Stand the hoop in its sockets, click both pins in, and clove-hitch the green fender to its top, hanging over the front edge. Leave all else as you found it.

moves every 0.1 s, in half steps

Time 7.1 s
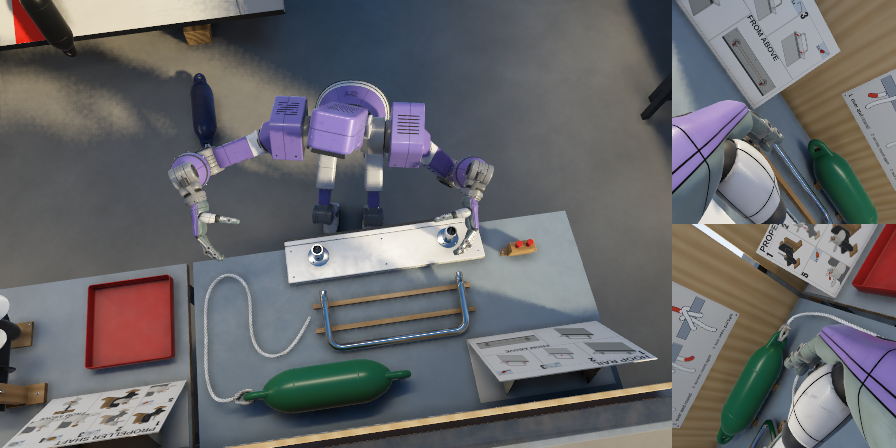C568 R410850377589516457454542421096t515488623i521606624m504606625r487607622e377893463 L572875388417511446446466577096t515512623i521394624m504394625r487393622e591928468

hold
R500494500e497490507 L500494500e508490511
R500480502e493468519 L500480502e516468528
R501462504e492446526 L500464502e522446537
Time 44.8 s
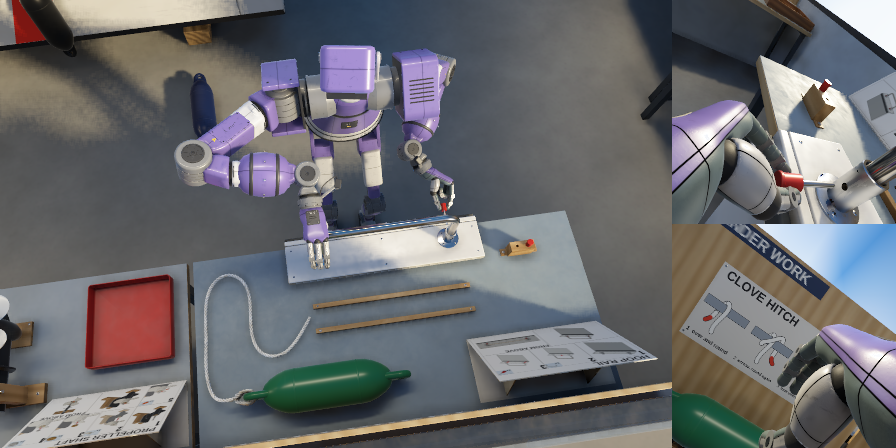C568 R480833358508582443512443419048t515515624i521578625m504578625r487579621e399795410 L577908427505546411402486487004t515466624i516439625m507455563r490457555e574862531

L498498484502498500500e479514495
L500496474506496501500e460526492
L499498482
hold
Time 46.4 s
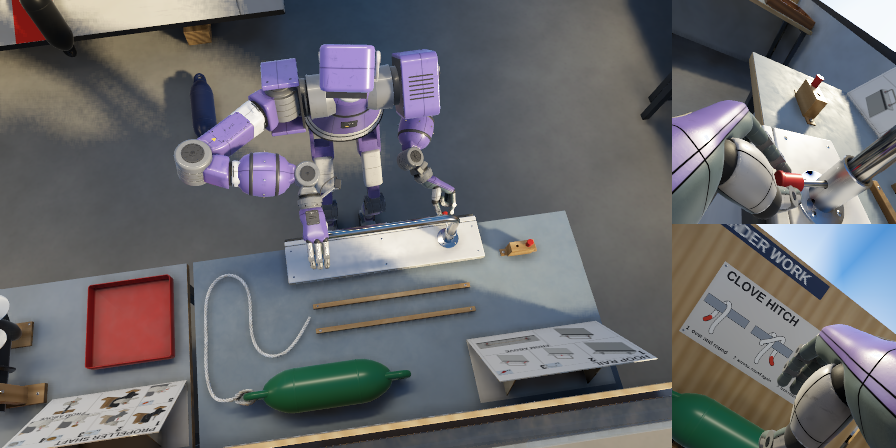C568 R480833358508582443512443419048t515515624i521578625m504578625r487579621e399795410 L578908419506548413402486485004t516466625i516439625m507455563r490457555e563869528

L502500490t503478491i504522491m500500501r500500501
L503500477t505464482i507535482m500500502r500501502
L504500473t506458475i508541475m500500501r500500501
L502498471t507459476
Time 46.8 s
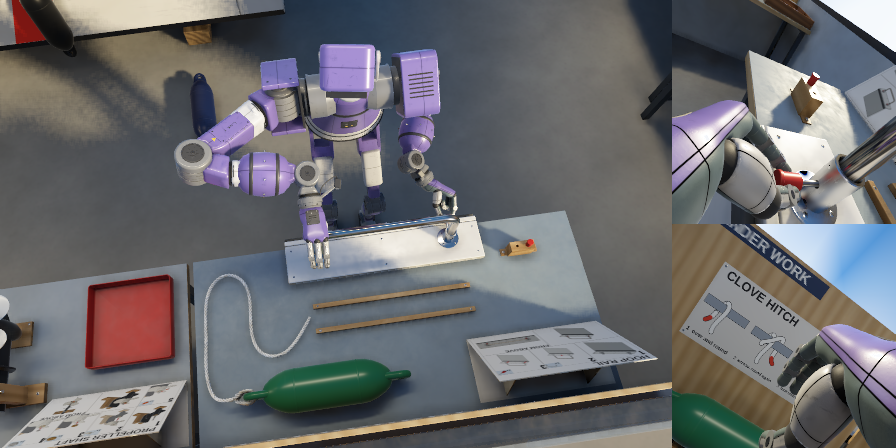C568 R480833358508582443512443419048t515515624i521578625m504578625r487579621e399795410 L578908415507548413402486485002t515464624i516438625m507455564r490457557e563871526

L504500473m500500499r500499499
L503498469t508462478i509543474
L504498463t507462478m500500499
L506500457
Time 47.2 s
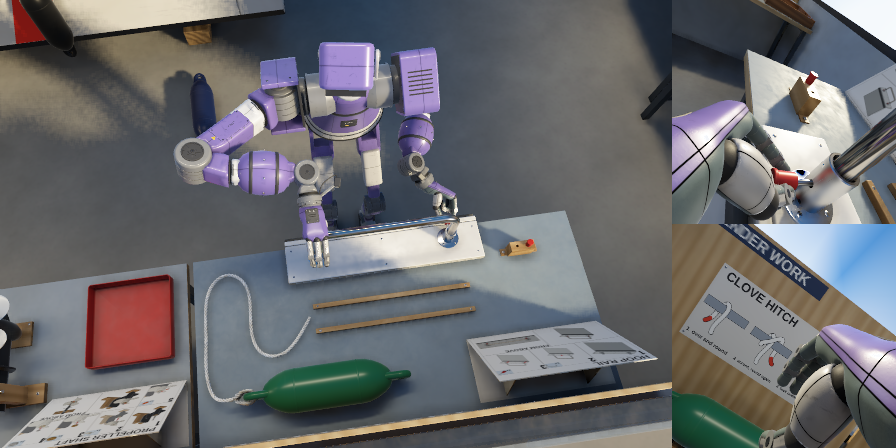C568 R480832359508582443512443419048t515515624i521578625m504578625r487579621e399795410 L579908412507549413402486484001t511462623i515437625m507455563r490457556e563873523

L506500461
hold
hold
L504502487
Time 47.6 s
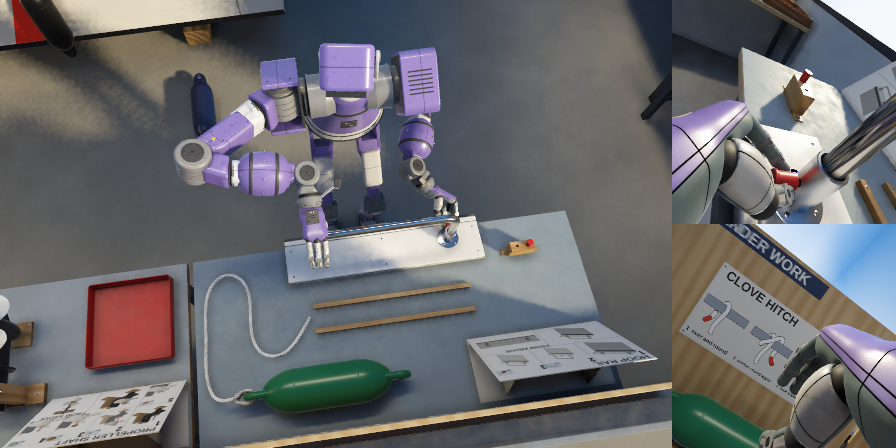C568 R480833358508582443512443419048t515515624i521578625m504578625r487579621e399795410 L579908410507548413402486484001t511462623i515437625m507455563r490457556e563875520

hold
hold
L504502485e510506488
L505502481
L505504477
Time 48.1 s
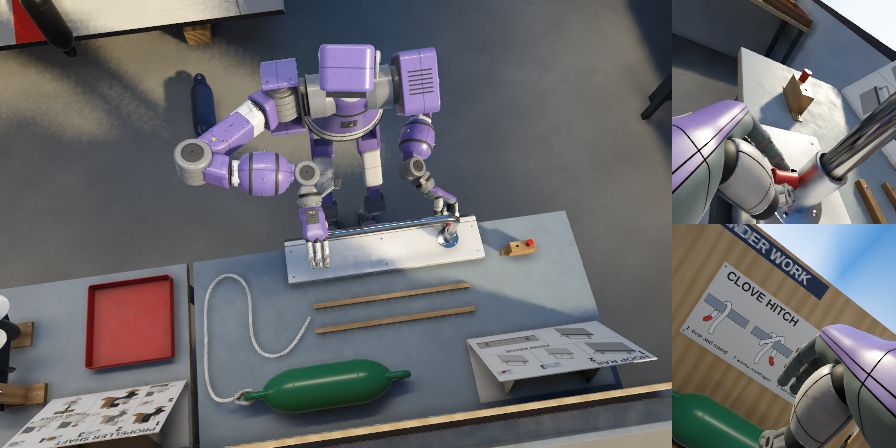C568 R480833358508582443512443419048t515515624i521578625m504578625r487579621e399795410 L579908409507548413402486484001t511462623i515437625m507455563r490457556e563875520

L505504477
hold
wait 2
L502504488
L501502492
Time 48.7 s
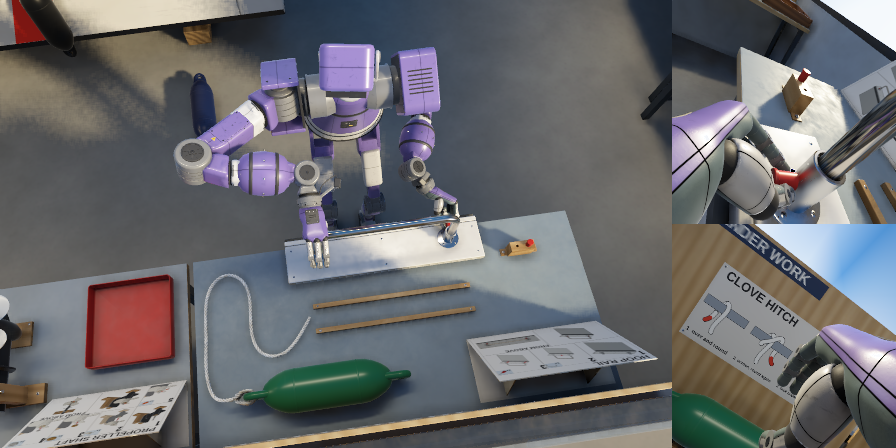C568 R480833358508582443512443419048t515515624i521578625m504578625r487579621e399795410 L579908409507548413402486484001t511462623i515437625m507455563r490457556e563876519

L499502496
L500502500t507470485i507535484
Lt502489496i502513496
L500500498t499500500i500499500
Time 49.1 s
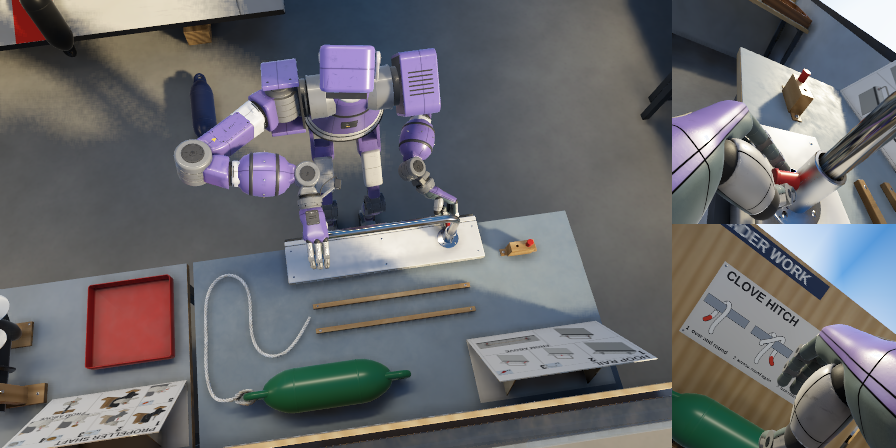C568 R480833358508582443512443419048t515515624i521578625m504578625r487579621e399795410 L579908409507548413402486485002t512463623i515437625m507455563r490457556e563875520

Lt499501500
Lt500501500i500498500
Lt500502500i500498500
Lt501507500i500495500m500500502r500501501
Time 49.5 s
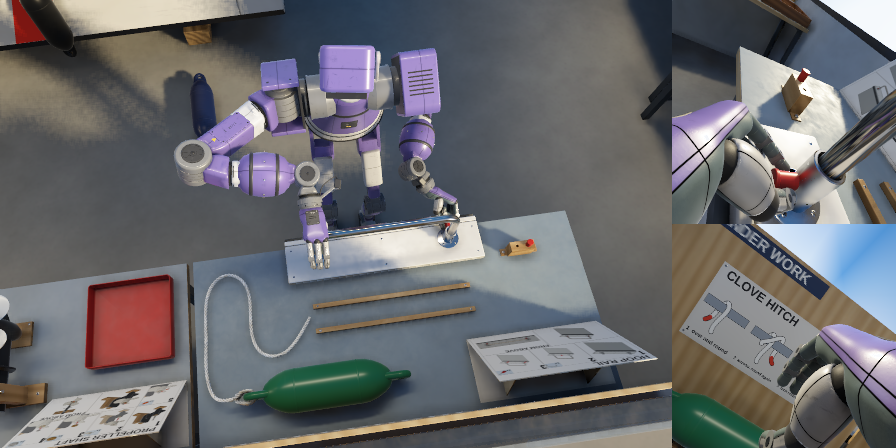C568 R480833358508582443512443419048t515515624i521578625m504578625r487579621e399795410 L579908409506548413402486485006t511465623i515434625m507455563r490457556e563875520

Lt503514500i500492500m500501506r500502505
Lt503512501i500494500r500503507
Lt503507501i500499500m500500506r500502507
L499500504m500500506r500501505
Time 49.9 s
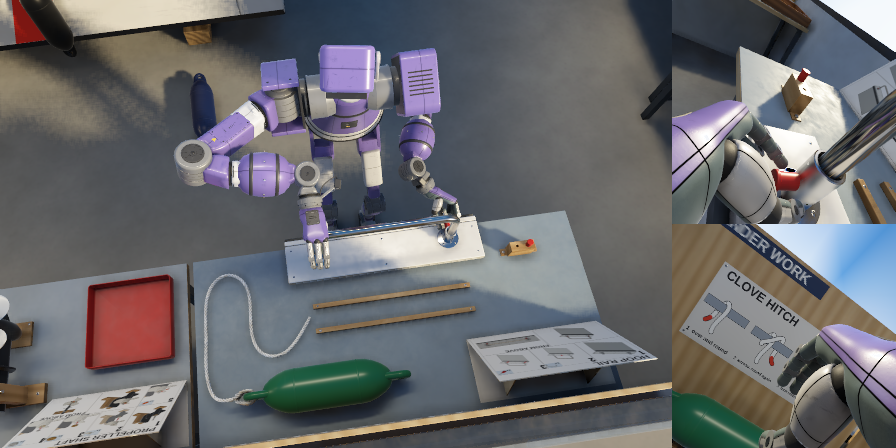C568 R480833358508582443512443419048t515515624i521578625m504578625r487579621e399795410 L579908409506548413402486485021t514478624i515427625m507456569r490460563e563875520

L496496527505506493500r500500503
L495490549510514486500e527460546
L502486554512518484500r500500501e544448548
L512486541513520482500
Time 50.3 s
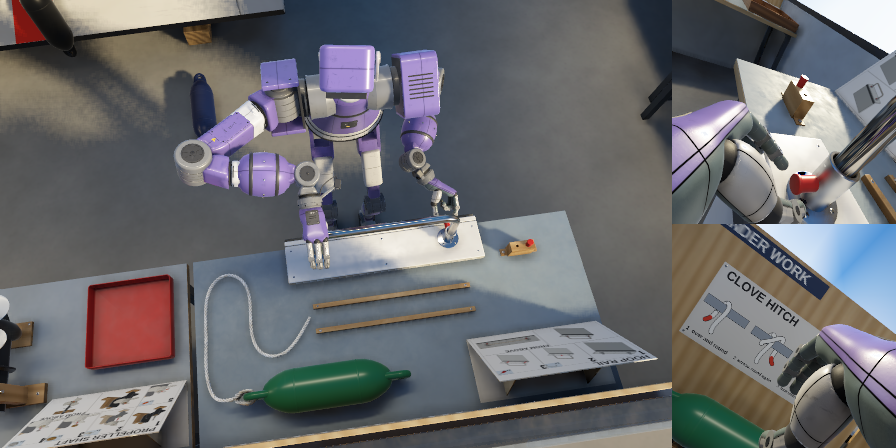C568 R480833358508582443512443419048t515515624i521578625m504578625r487579621e399795410 L578906417503553415400494492021t515478624i515429625m507456574r490460566e568868527

L525486520515522480500
L537486506517526477500
L542484500517526477500
L544484497517526477500
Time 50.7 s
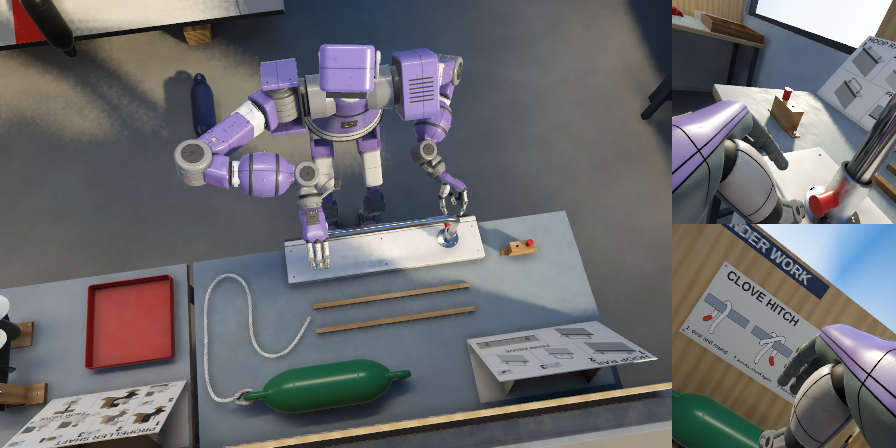C568 R480833358508582443512443419048t515515624i521578625m504578625r487579621e399795410 L585903420498562422401510511021t515478624i515429625m507456574r490460566e582859529

L542486498517524477500e577448486
L544486497518526475500
L544486497518526475500
L544484497518526475500
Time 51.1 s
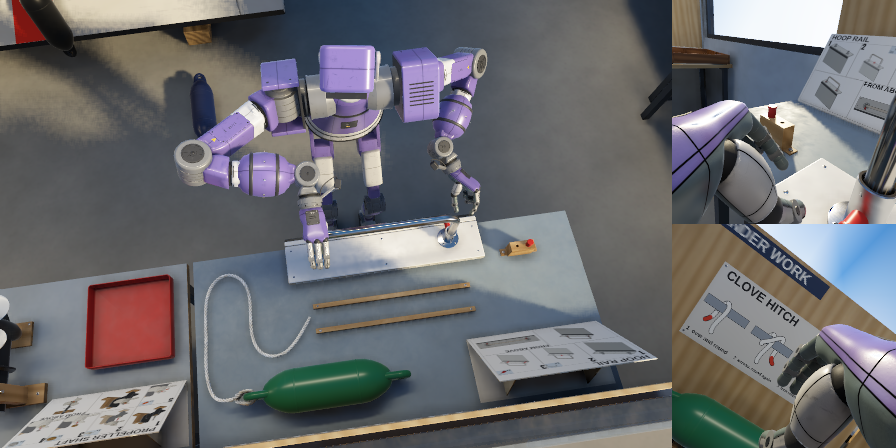C568 R480833358508582443512443419048t515515624i521578625m504578625r487579621e399795410 L594901420496572431408524531021t515478624i515429625m507456574r490460566e598847526

L542486496517524477500
L542484494517524477500e556430471
L541484492518526475500
L539486490518526475500
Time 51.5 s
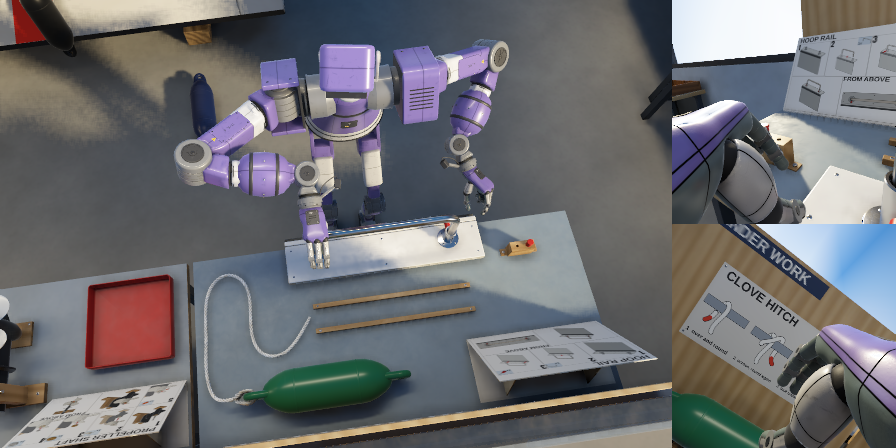C568 R480833358508582443512443419048t515515624i521578625m504578625r487579621e399795410 L603898419497581442421533551020t515478624i515429625m507456574r490460566e609832521

L539486488518526475500
L536484486517524477500e513468492
L534484485517524477500e505480503
L536484484516524475500e504486497
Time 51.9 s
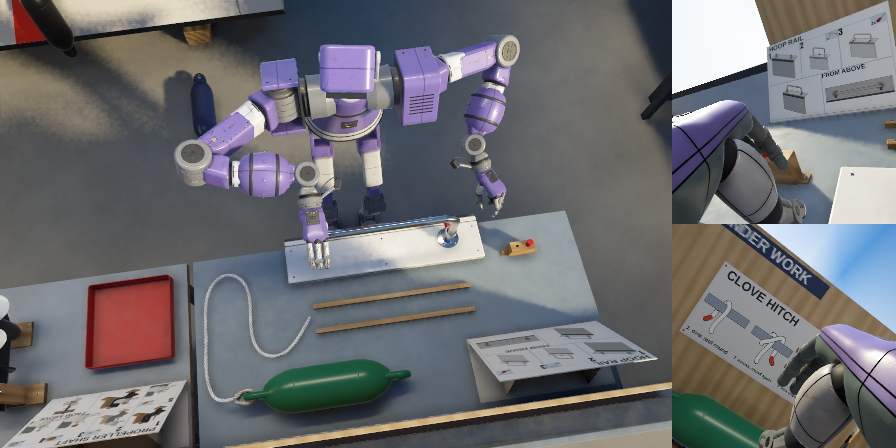C568 R480833358508582443512443419048t515515624i521578625m504578625r487579621e399795410 L611895417502588453438538569020t515478624i515429625m507456574r490460566e613824518

L534484483516526475500e507484493
L533484479518526475500e510484488
L533486481519524477500e513482482
L533484481517526477500e515480480
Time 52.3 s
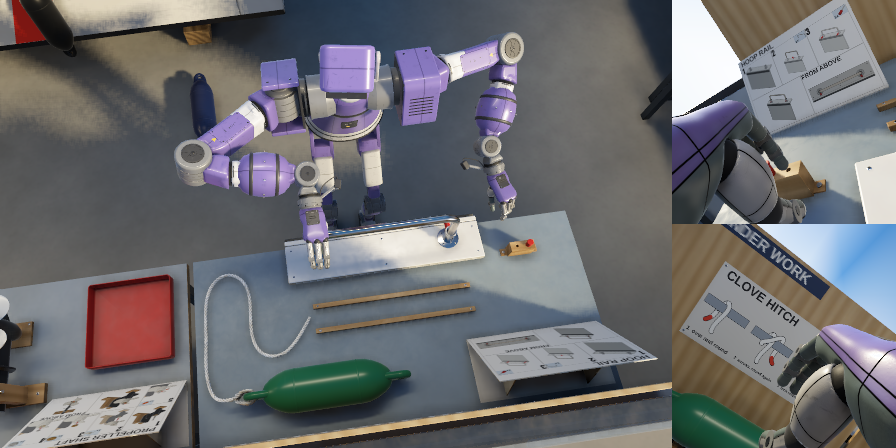C568 R480833358508582443512443419048t515515624i521578625m504578625r487579621e399795410 L618892413510593464459537583020t515478624i515429625m507456574r490460566e615820516

L533484481517526477500e515480480
Re500494500 L532486481516524475500e514480476
L531488479516524475500e514480470
L531494475519526477500e514482470
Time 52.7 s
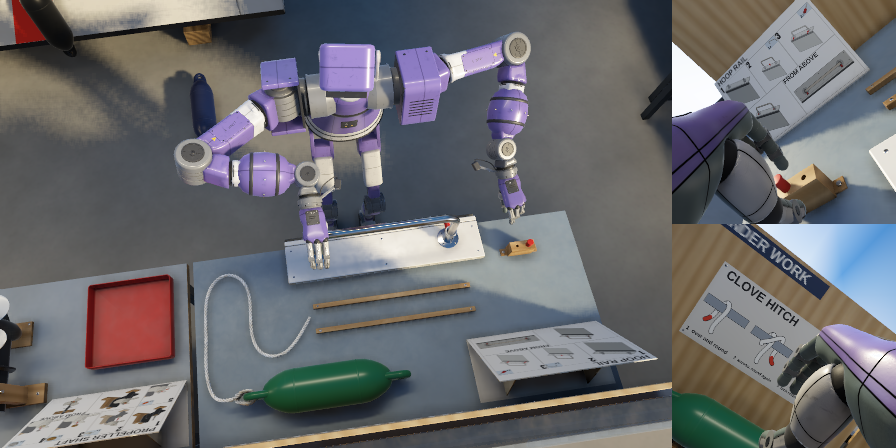C568 R480833358508582443512443419048t515515624i521578625m504578625r487579621e399795410 L626889409520594473482531593020t515478624i515429625m507456574r490460566e618816511

L530496471519526477500e515488465
L530502471518526475500e514494461
L529504467516524475500e514494457
L529510467517524477500e515496453
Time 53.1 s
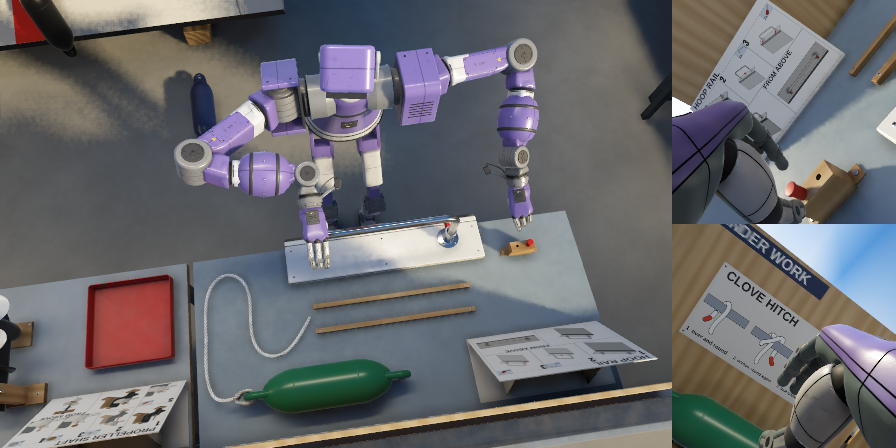C568 R480833358508582443512443419048t515515624i521578625m504578625r487579621e399795410 L632889404530593479501521598020t515478624i515429625m507456574r490460566e621814503

L529512463517524477500e514498447
L529514461517524477500
L526514460517524477500
L525514464515522480500
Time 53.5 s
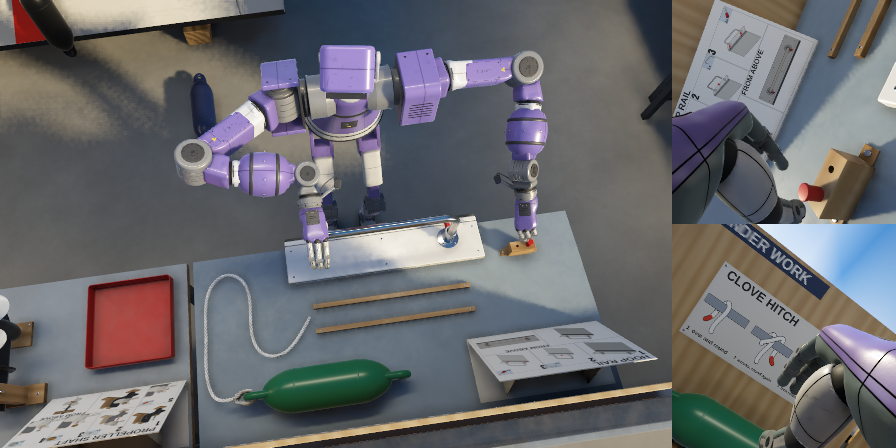C568 R480833358508582443512443419048t515515624i521578625m504578625r487579621e399795410 L638892396542589484521507597020t515478624i515429625m507456574r490460566e624814491

L515510478510514486500
L507502493
hold
hold
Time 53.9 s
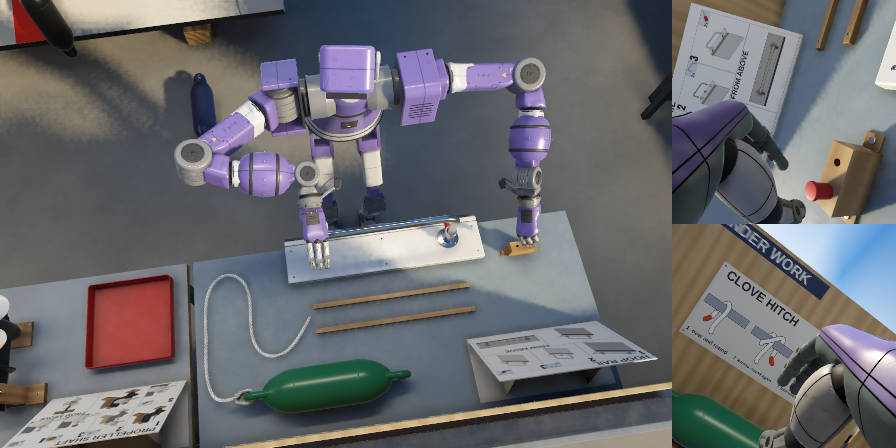C568 R480833358508582443512443419048t515515624i521578625m504578625r487579621e399795410 L641893393548587486529499596020t515478624i515429625m507456574r490460566e624814487

hold
hold
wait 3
L502514500
L506528499498502500500
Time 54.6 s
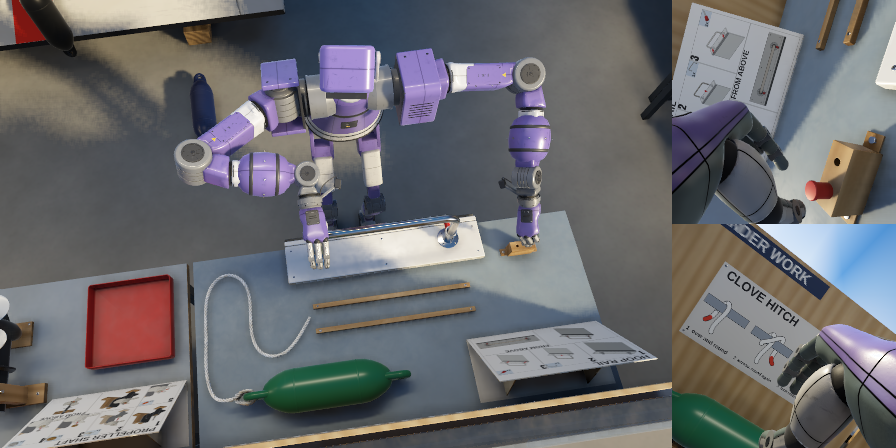C568 R480833358508582443512443419048t515515624i521578625m504578625r487579621e399795410 L641894393548587486529500596020t515478624i515429625m507456574r490460566e624814486

L508536499
L506534499
L506528497
L506524497
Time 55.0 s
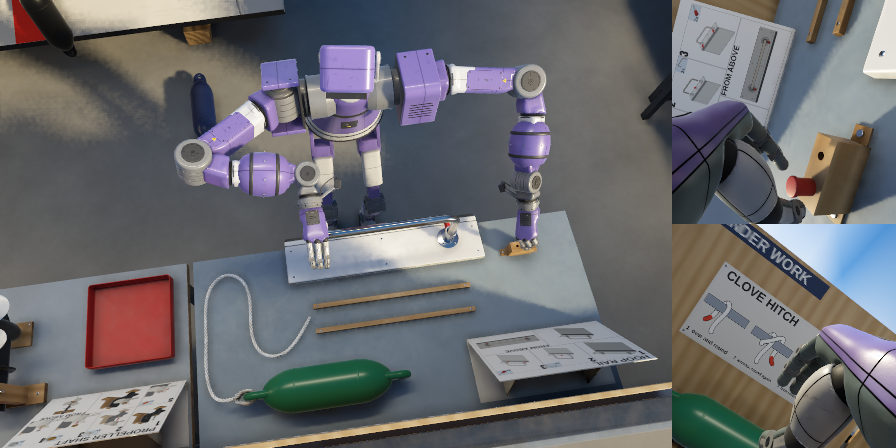C568 R480833358508582443512443419048t515515624i521578625m504578625r487579621e399795410 L643901392547587485530501595020t515478624i515429625m507456574r490460566e625814482

L504522499
L504520499
L502514500
hold
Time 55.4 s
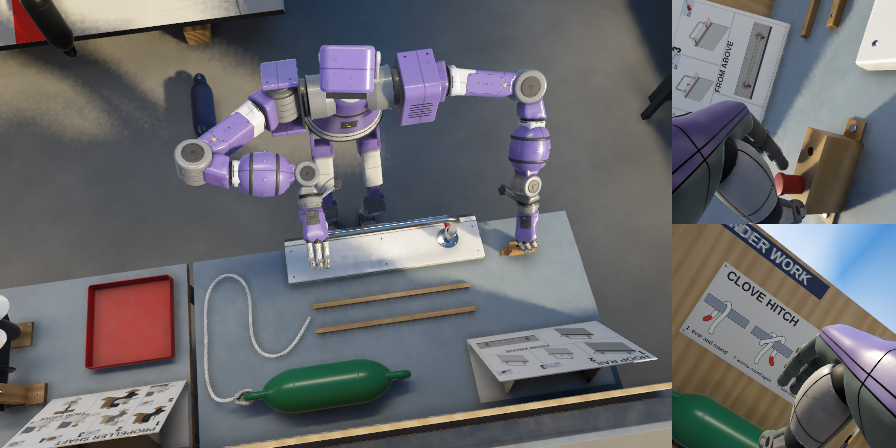C568 R480833358508582443512443419048t515515624i521578625m504578625r487579621e399795410 L644905392547587485530500595020t515478624i515429625m507456574r490460566e625815479

hold
hold
Lt500495500i500505500
hold
Li500505500
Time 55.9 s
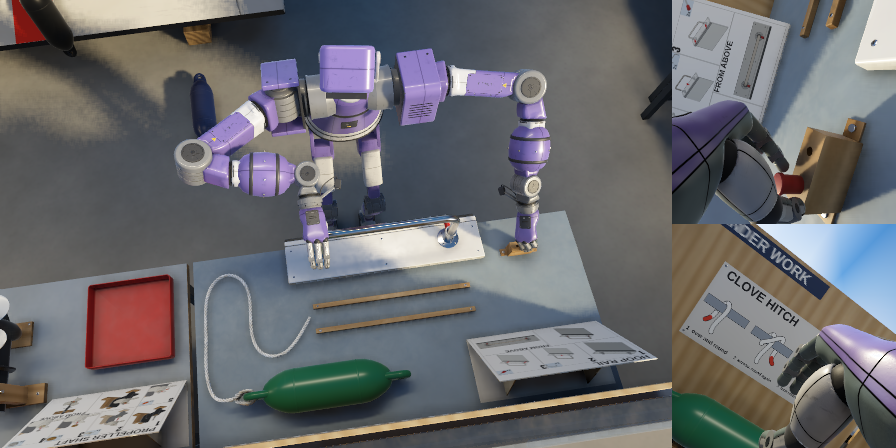C568 R480833358508582443512443419048t515515624i521578625m504578625r487579621e399795410 L644905392547587485530500595016t515475624i516432626m507456574r490460566e625815479

Lt500496500i500505500
Lt500496500i500505500
Lt500496500i500505500
Lt500496500i500506500
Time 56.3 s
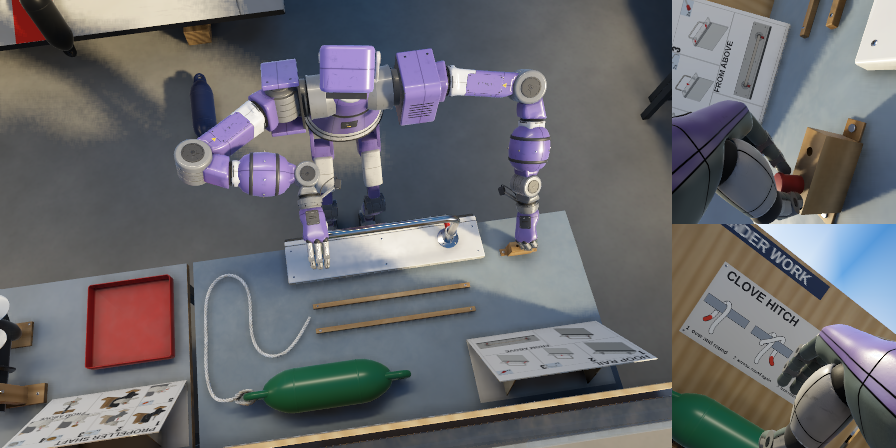C568 R480833358508582443512443419048t515515624i521578625m504578625r487579621e399795410 L644905392547587485530500595008t515470624i516438626m507456574r490460566e625815479

Lt500496500i501505500
Lt500499500i500502500
Lt500495499i501505498r500500499
Lt500491497i501509496m500500497r500500497
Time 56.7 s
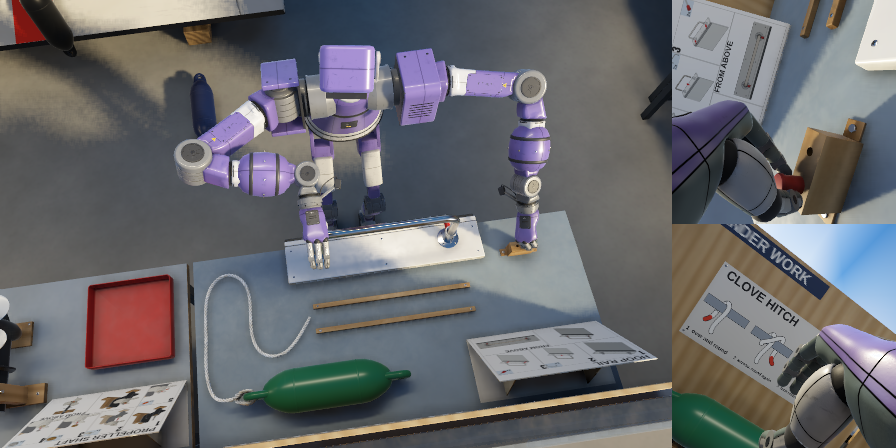C568 R480833358508582443512443419048t515515624i521578625m504578625r487579621e399795410 L643905392547587485530500595006t515469625i516440626m507456574r490460565e625815479

Lt501488496i502512495
Li502511496m500500497r500500497
Lt501488497i502511497m500500497r500500497
L500492500m500500497
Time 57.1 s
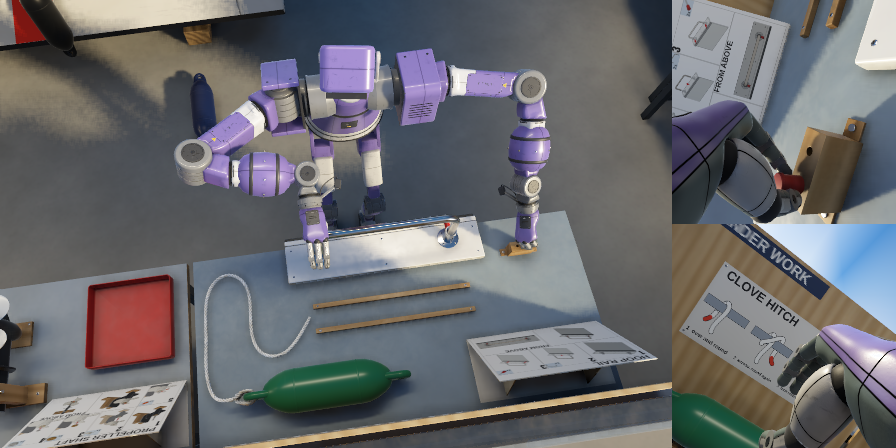C568 R480833358508582443512443419048t515515624i521578625m504578625r487579621e399795410 L644905392548587485530500595005t515468624i516440625m507456570r490460561e625815479

L500480500m500500497r500500497e503488510
L500468500e502490514
L502464500m500500497r500499497
L500464502
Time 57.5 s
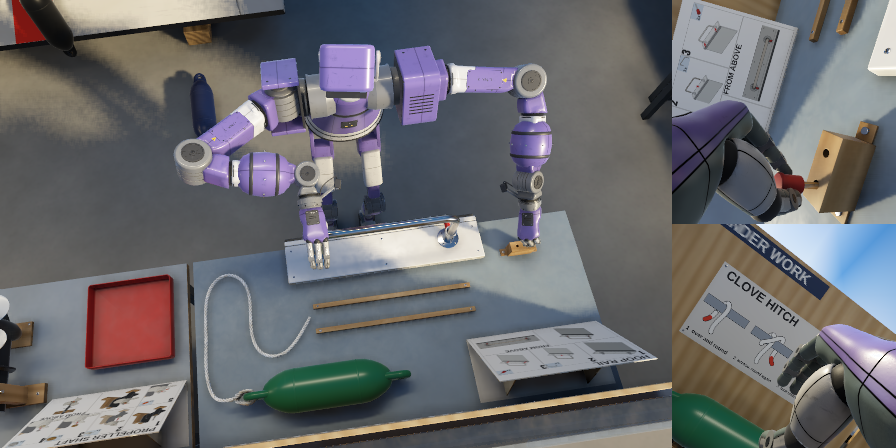C568 R480833358508582443512443419048t515515624i521578625m504578625r487579621e399794410 L644898392548587485530501595005t515468624i516440626m507456566r490459558e625813482

L500456500
L498450500m500500497r500499498e494516537
L500444500e494522537
L500456500
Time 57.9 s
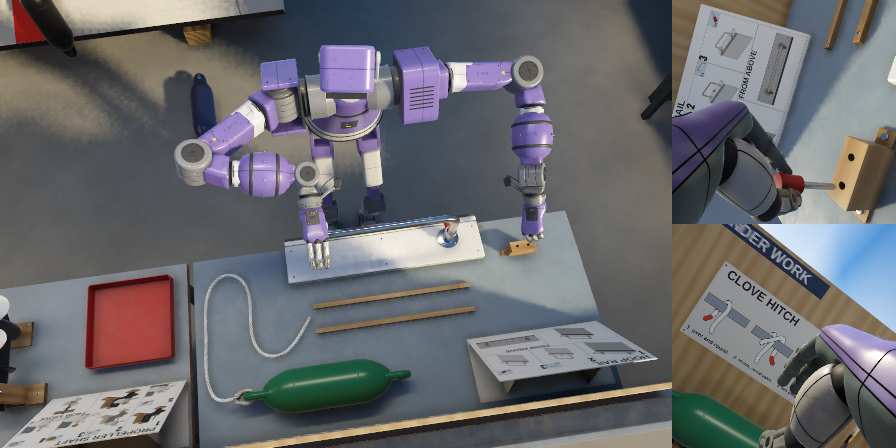C568 R480833358508582443512443419048t515515624i521578625m504578625r487579621e399795410 L644888392547587484530501595005t515468624i516440626m507456563r490458556e624816490

L500476498
hold
hold
L500500500
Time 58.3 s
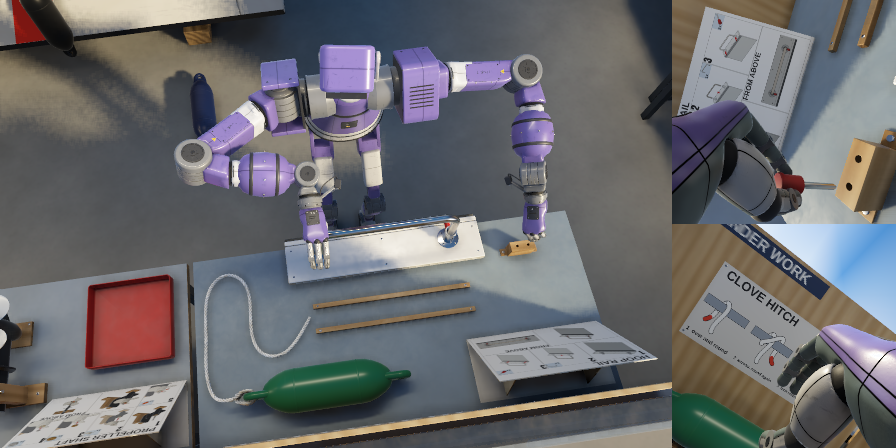C568 R480833358508582443512443419048t515515624i521578625m504578625r487579621e399795410 L644886392547587485530500595005t515468624i516440626m507456563r490458556e624817491

L491500507497494505500
L474500518490484514500
L461498524483476521500
L458498527482474525500
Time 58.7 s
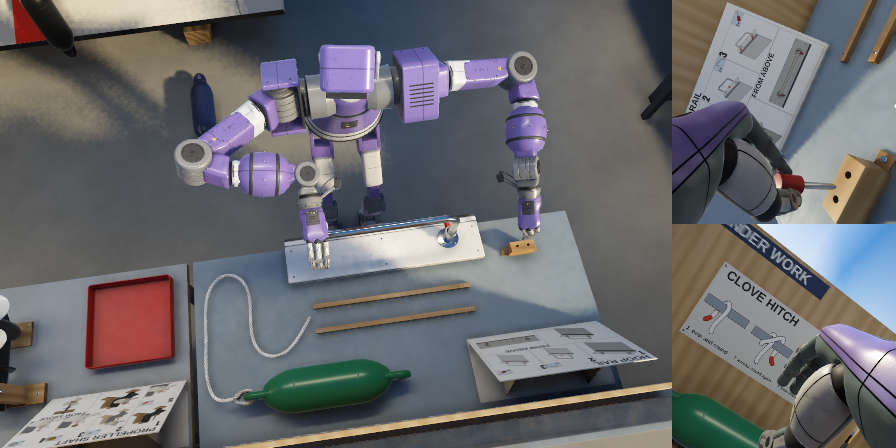C568 R480833358508582443512443419048t515515624i521578625m504578625r487579621e399795410 L638886396540590483518511598005t515468624i516440626m507456563r490458556e622821497

L460498528482474525500t502489496m500499500r500499500
L460500528482474525500
L458500527482476525500
L458500527482476525500
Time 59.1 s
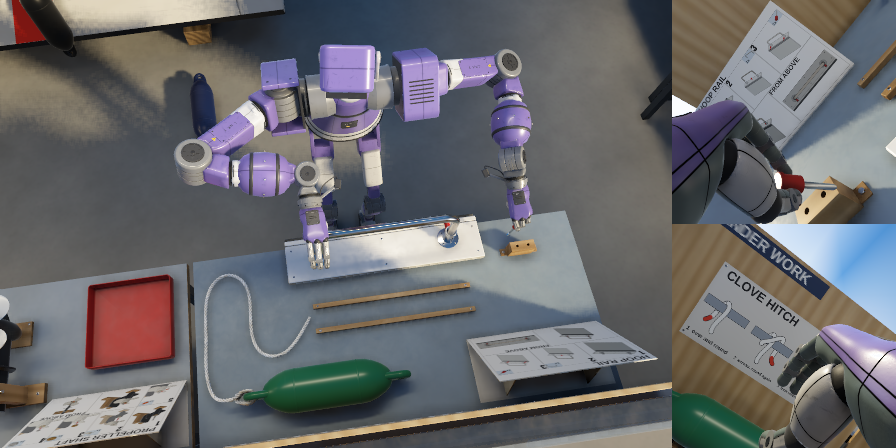C568 R480833358508582443512443419048t515515624i521578625m504578625r487579621e399795410 L628886401527593476496525597005t516468624i516440626m507455563r490457556e615833508

L460502528483476523500
L458504529482474525500
L460506528482474525500
L460508528482474525500
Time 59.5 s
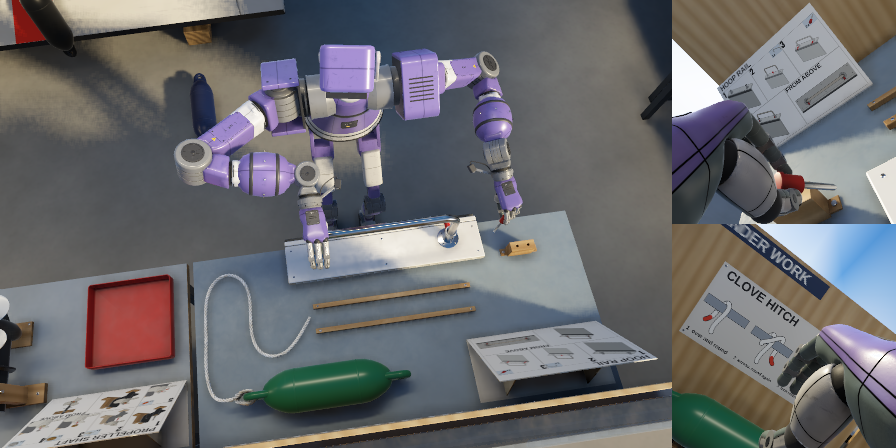C568 R480833358508582443512443419048t515515624i521578625m504578625r487579621e399795410 L619887407515593468472535589005t516468624i516440626m507455563r490457556e603848518

L460510528483476523500
L459512526483476523500
L460514528482474525500
L460514528482474525500
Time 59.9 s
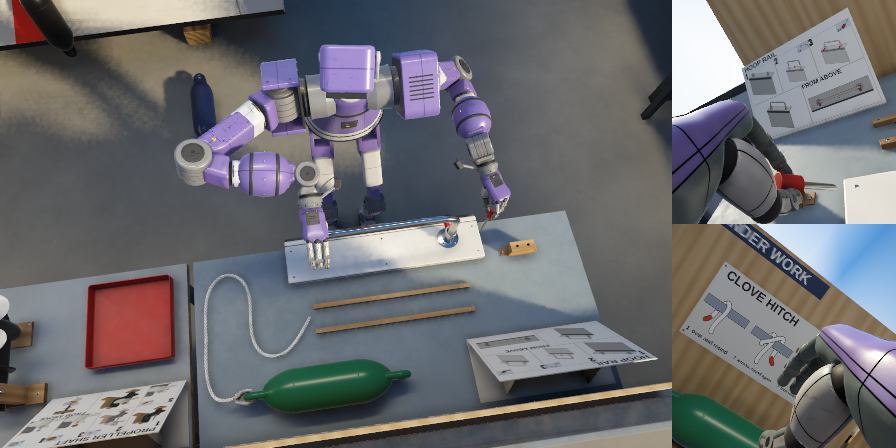C568 R480833358508582443512443419048t515515624i521578625m504578625r487579621e399795410 L610889412506590458450540577005t516468624i516440626m507455563r490457556e586860525

L460514528482476525500
L460516528482474525500
L460518528482474525500
L459516526484474525500e405514516
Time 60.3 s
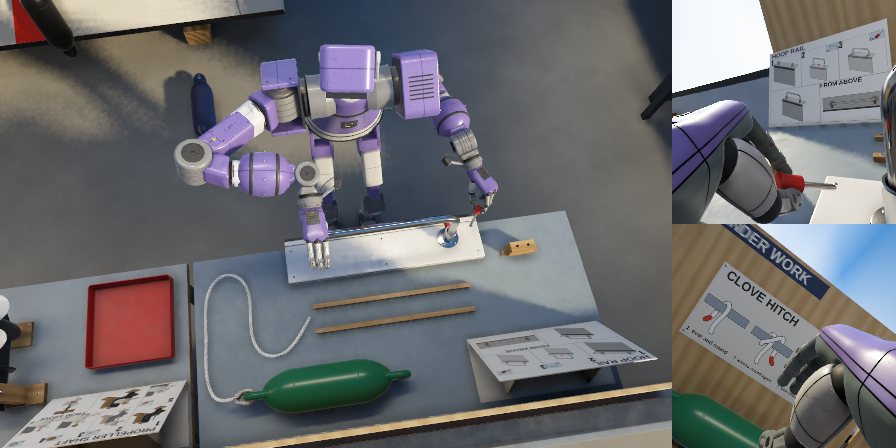C568 R480833358508582443512443419048t515515624i521578625m504578625r487579621e399795410 L603892417500585448433539563005t516468624i516440626m507455563r490457556e564868529

L469514521487480518500e436500516
L483506511493490509500
L496502503
hold
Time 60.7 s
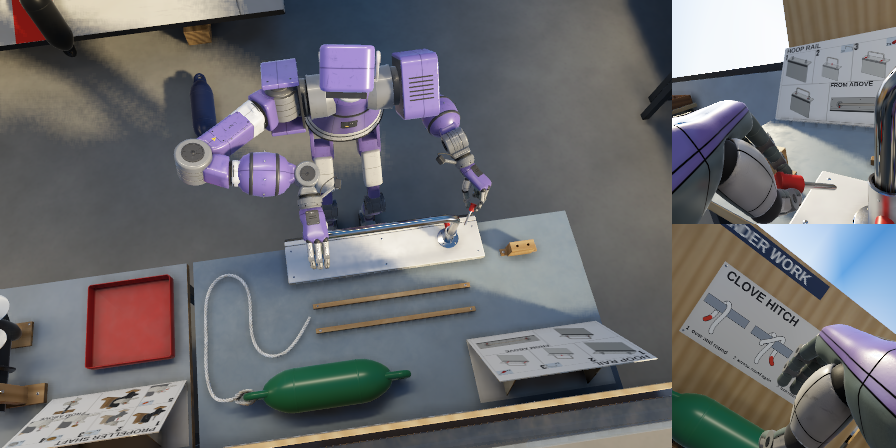C568 R480833358508582443512443419048t515515624i521578625m504578625r487579621e399795410 L598893420498582442424536554005t516468624i516440626m507455563r490457556e555868531

hold
Le519492507
Le545476515
Le562464521
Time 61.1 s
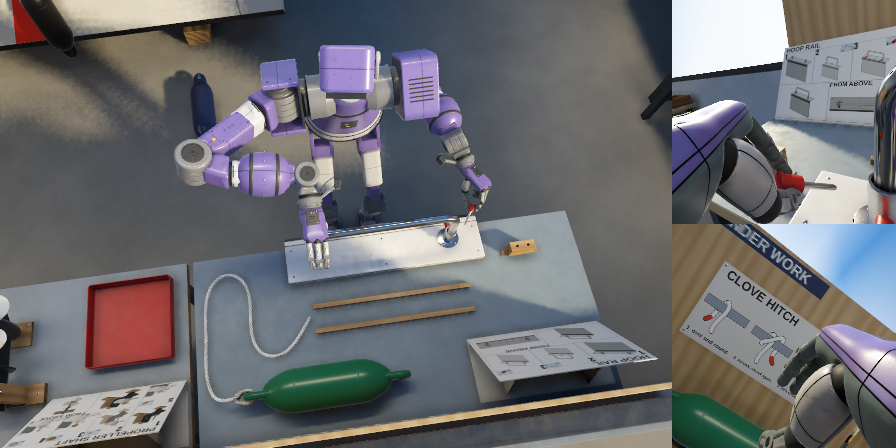C568 R480833358508582443512443419048t515515624i521578625m504578625r487579621e399795410 L598893420498582442424536554005t516468624i516440626m507455563r490457556e559866533

Le569460518
Le569460514
Le570456508
Le571452503
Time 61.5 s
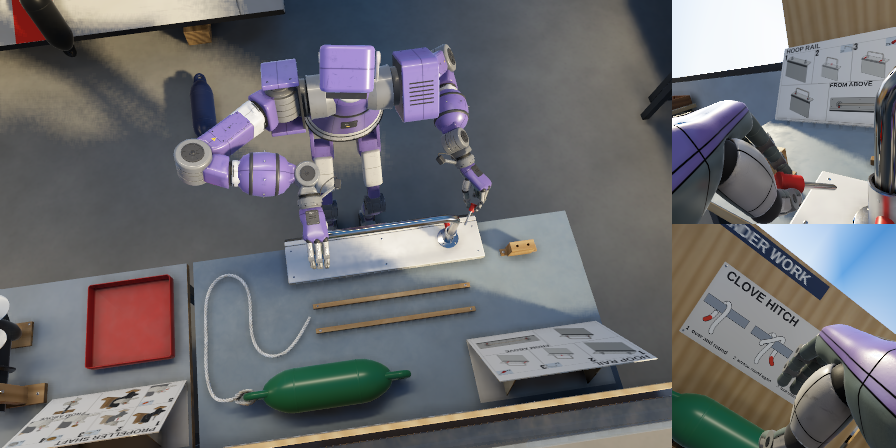C568 R480833358508582443512443419048t515515624i521578625m504578625r487579621e399795410 L598893420498582442424536554005t516468624i516440626m507455563r490457556e574858536

Le570452497
Le573450491
Le577446484
Le562454484
